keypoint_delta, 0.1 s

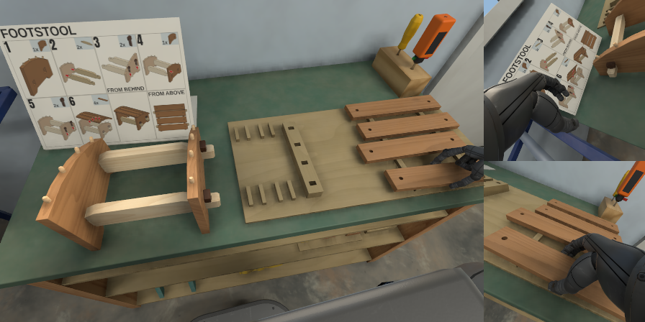R 491 489 315, -40 91 -6, -15 0 99, 51, tips 13 8 105, 20 73 107, 5 72 106, -8 34 48, -18 34 44. L -527 319 314, 0 100 0, -53 0 -85, 42, tips 12 -12 104, 20 -67 105, 6 -67 105, -8 -34 55, -18 -33 50. Base. Head -13 53. Camera 1270, -1 81 59, 100 1 0

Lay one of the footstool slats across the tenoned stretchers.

R500499500498500515502500485t499518498i500496500m500485498r499501499l500501499 L500500500498500496502500504t500500500i500500500m500500500r500500500l501500499 B500500500 E501500
